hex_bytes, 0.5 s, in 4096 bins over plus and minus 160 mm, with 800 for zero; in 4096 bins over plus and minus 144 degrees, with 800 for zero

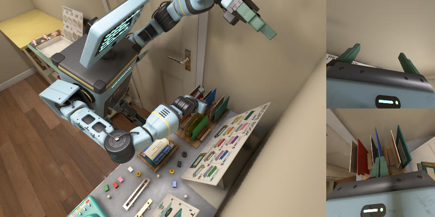R 134 682 587, 54 60 59, 74 0 -68, 1. L 231 225 416, 45 34 -83, -63 -54 -56, 110. Base. Camera 811, -9 77 63, 99 12 0

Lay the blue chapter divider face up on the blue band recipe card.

AD67FF3F08327F0858FF3800800800800800800000800800800
